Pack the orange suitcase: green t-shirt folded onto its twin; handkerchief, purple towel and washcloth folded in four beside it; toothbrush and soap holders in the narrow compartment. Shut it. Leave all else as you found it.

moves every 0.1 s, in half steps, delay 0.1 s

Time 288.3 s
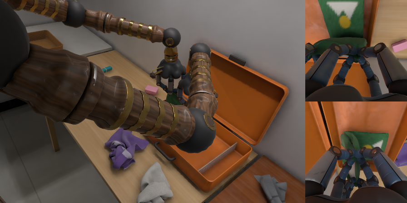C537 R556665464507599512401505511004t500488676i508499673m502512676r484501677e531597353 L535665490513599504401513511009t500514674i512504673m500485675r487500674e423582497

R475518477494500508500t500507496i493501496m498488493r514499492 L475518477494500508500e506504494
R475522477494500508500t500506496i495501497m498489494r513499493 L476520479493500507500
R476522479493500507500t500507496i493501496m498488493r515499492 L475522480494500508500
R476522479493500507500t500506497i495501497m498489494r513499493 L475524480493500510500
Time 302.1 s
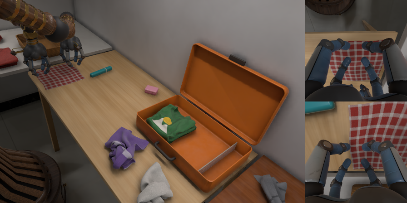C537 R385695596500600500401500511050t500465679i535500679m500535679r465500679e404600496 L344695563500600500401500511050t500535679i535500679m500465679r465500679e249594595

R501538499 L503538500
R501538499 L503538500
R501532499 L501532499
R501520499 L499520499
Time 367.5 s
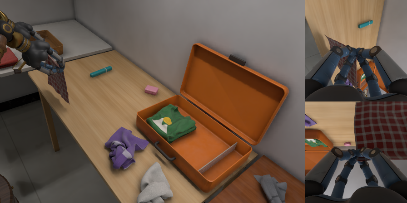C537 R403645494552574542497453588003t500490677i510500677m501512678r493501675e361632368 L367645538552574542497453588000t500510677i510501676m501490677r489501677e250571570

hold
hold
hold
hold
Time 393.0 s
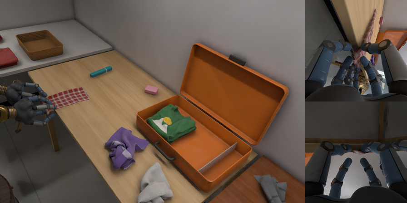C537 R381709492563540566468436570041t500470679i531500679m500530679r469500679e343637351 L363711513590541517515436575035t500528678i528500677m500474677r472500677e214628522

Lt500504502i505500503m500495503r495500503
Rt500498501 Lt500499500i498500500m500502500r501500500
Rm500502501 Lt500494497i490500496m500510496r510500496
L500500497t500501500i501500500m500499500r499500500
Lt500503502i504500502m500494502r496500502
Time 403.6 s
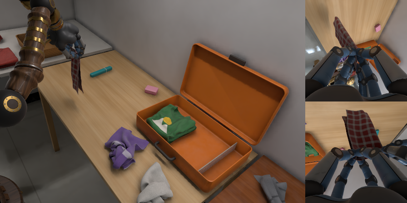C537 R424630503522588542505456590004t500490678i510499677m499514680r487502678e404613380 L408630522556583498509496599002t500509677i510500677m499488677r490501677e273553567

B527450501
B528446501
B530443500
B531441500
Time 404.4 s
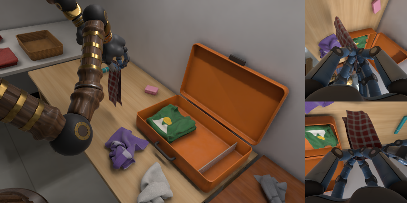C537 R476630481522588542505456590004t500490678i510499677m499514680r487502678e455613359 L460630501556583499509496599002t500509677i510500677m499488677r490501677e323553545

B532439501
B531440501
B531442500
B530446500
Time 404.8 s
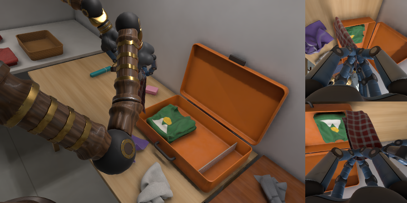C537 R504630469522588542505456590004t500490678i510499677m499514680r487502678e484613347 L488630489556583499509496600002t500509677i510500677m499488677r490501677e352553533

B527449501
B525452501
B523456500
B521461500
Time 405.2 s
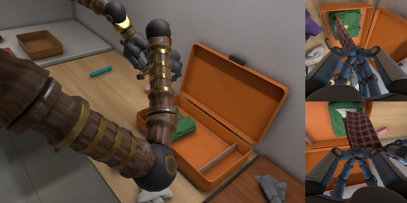C537 R528630460522588542505456590004t500490678i510499677m499514680r487502678e508613337 L512630479556583499509495600002t500509677i510500677m499488677r490501677e376553523

B518467501
B515472501
B512477500
B508483500
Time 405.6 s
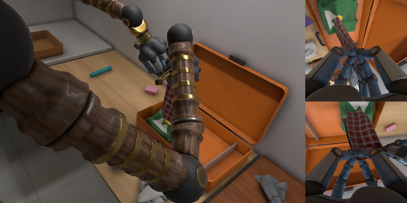C537 R543630454522588542504456590004t500490678i510499677m499514680r487502678e525613331 L527630473556583499509495600002t500509677i510500677m499488677r490501677e392553516

B505490500
hold
hold
hold
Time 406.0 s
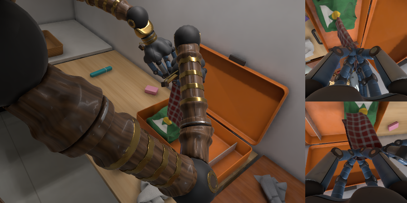C537 R546630452522588542504456590004t500490678i510499677m499514680r487502678e530613328 L531630471556583499509495600002t500509677i510500677m499488677r490501677e397553514

hold
hold
hold
hold
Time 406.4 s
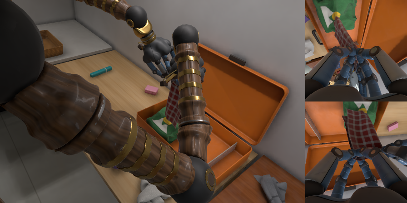C537 R546630453522588542504456590004t500490678i510499677m499514680r487502678e530613329 L530630472556583499509496600002t500509677i510500677m499488677r490501677e397553514

hold
hold
R499498499500500500500 L499498499500500500500
hold
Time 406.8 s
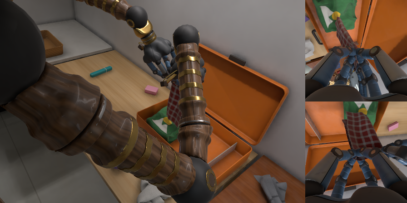C537 R546630453522588542504456590004t500490678i510499677m499514680r487502678e530613329 L530630472556583499509496600002t500509677i510500677m499488677r490501677e397553514

hold
hold
hold
hold
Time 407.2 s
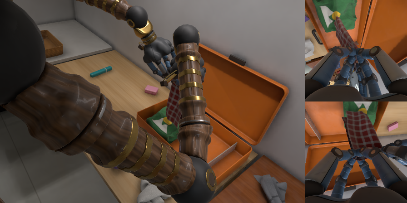C537 R546630453522588542504456590004t500490678i510499677m499514680r487502678e530613329 L530630472556583499509496600002t500509677i510500677m499488677r490501677e397553514

hold
hold
hold
hold
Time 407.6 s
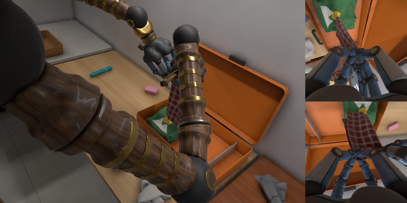C537 R546630453522588542504456590004t500490678i510499677m499514680r487502678e530613329 L530630472556583499509496600002t500509677i510500677m499488677r490501677e397553514

hold
hold
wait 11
R504498496499496501500 L500498494499496501500
R510498496497490503500 L500498492497490503500
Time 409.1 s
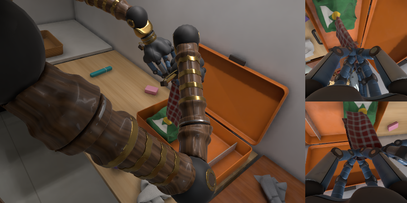C537 R546630453521588542504456590004t500490678i510499677m499514680r487502678e530613329 L530630472556583499508496600002t500509677i510500677m499488677r490501677e397553514

R516498496496486504500 L503498489496486504500
R518498496493482504500 L506498486497484506500
R524498496493476504500 L507498482496480507500
R528498497492472506500 L508498477493476507500
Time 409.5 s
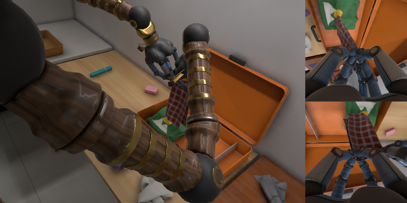C537 R549630453514590540494460592004t500490678i510499677m499514680r487502678e533610329 L532630470553585502497499600002t500509677i510500677m499488677r490501677e400554513

R528496497490470507500 L510498476490472507500
R530496499489468506500i472501479 L510498476490472507500
R530496499490468504500 L511498475492472506500
R527496501490468504500 L511498475490470504500
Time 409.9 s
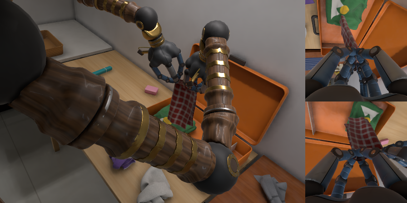C537 R556630452501594535474467591004t500490678i510499677m499514680r488502678e539602330 L534630465548588506476506597002t500509677i510500677m499488677r490501677e408558510

R524498501489468503500 L510498473490470504500e540512483
R524498501489468503500 L511496475492470503500
R523496503490468501500 L513498473492470503500
R521496501492468500500e521452533 L514500472492472503500
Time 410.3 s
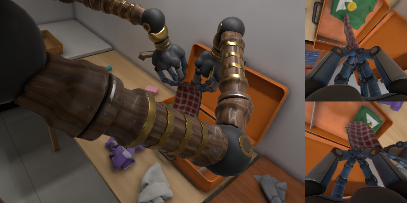C537 R561630453491596526453473584004t500490678i511499677m500514680r490501677e545593335 L537630459543590510454512588002t500509677i510500677m499488677r490501677e416561507

R521496501492468500500 L516498473493470501500
R520496503492468500500 L513496473492470500500
R517498503490468499500 L514498472492470500500
R516498504492468497500 L516498473493470499500
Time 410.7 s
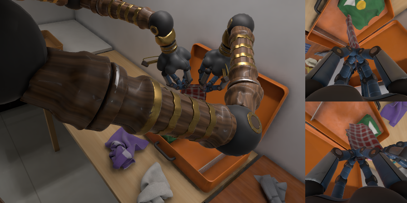C537 R566630453485597516433478571004t500490678i511499677m500513680r490501677e549583342 L541630454540591513435517574002t500509677i510500677m500488677r490501677e424565502

R514498503492468497500 L516498473493470499500
R513496501492468497500 L517498472493470499500e540508475
R514496503494468497500 L517498472494470497500
R511496503494468497500r528500479 L518496473494470497500
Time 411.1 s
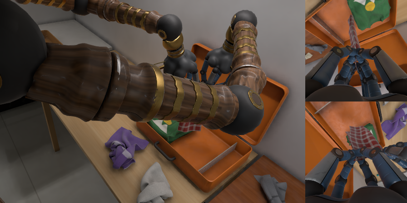C537 R569630454483598506417483553002t500491677i511499677m500513680r491500677e550576349 L545630448537591517420522556002t500509677i510500677m500488677r490501677e432568496

R508498503493468496500 L518498473494470497500
R508498503494470494500 L518500473494470497500
R507496501496470496500 L517498475496472496500
R506496500496472496500 L517498477496474496500
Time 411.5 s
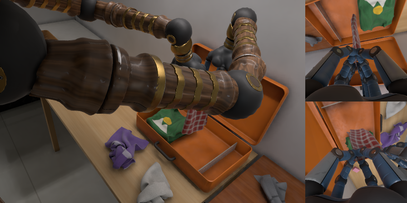C537 R572630454485599497406487532002t500491677i511499677m500513680r490500677e550570356 L550630443534592521410525534002t500509677i510499677m499488677r490501677e440571489

R503498500496476496500 L514498480497478497500
R501498501499480496500e497482523 L513498482497482497500
R500498500499484496500 L508498486500486497500
R501498499499490499500 L504498490500490497500
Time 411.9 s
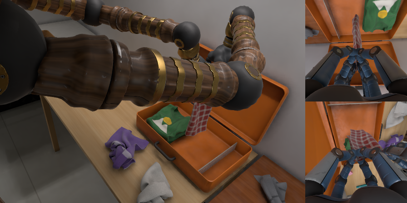C537 R574630454488599492402489515002t500491677i511499677m500513680r490500677e549567359 L553630439532592525406528518002t500509677i509499677m500488677r489501677e446573483

R500496500500494500500 L501498493499494499500
R497496500
hold
hold
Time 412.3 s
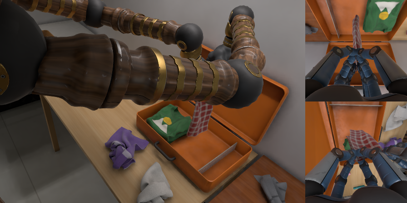C537 R574630454489599491401490511002t500491677i511499677m499513680r490500677e549566360 L554630438531591526405529514002t500509677i509499677m500488677r489501677e448574481

hold
R497498500
R497504500e496502513 L496504501e501500501
R497518500e497514511 L496518501e501514501
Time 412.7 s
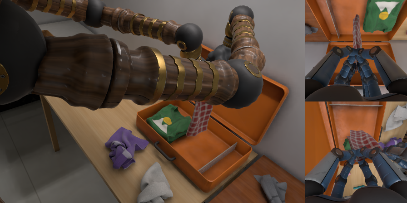C537 R574630454489599491401490511002t500491677i511499677m499513680r490500677e549566360 L554630438532591526405529514002t500509677i509499677m500488677r489501677e448574481

R497534500e497530511 L497534500e500534500
R499546499e494542511 L497546500e500546497
R499546499e493542513 L497548500e500546497
R497542500e494538511 L496542499e499542499
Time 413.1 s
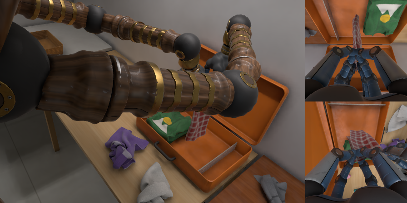C537 R574639454489599491401490511002t500491677i511499677m499513680r490500677e549572360 L554639438531591526405529514002t500509677i509499677m500488677r489501677e448580482

R497536500e494534511 L496534499e500538500
R496532499e494534511 L496532499e501536499
R497532500e496532513 L496532499e501534499
R497534500e496532513 L497532500e501536499
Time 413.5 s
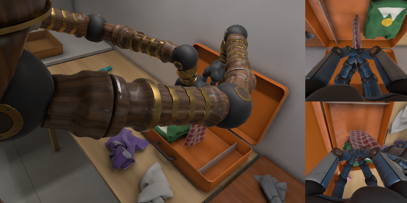C537 R574648454489599491401490511002t500491677i511499677m499513680r490500677e549581360 L554648438532591526405529514002t500509677i509499677m500488677r489501677e448589481

R497526500e497530511 L497526500e503534500
R497512500e499518510 L496512499e504522501
Re497506511
hold
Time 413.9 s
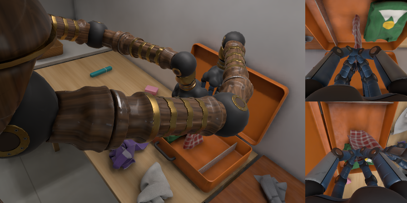C537 R574653454489599491401490511002t500491677i511499677m499513680r490500677e550588360 L554653438532591526405529514002t500509677i509499677m500488677r489501677e448595482

hold
hold
L499500499
hold
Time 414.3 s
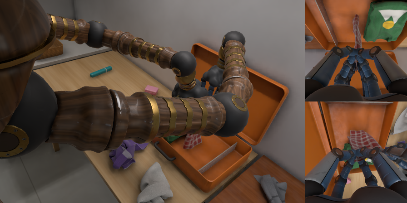C537 R574653454489599492401490511002t500491677i511499677m499513680r490500677e549588360 L554653438532591526405529514002t500509677i509499677m500488677r489501677e448595482

hold
hold
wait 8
R492498506 L492500506
R487498513 L484500513
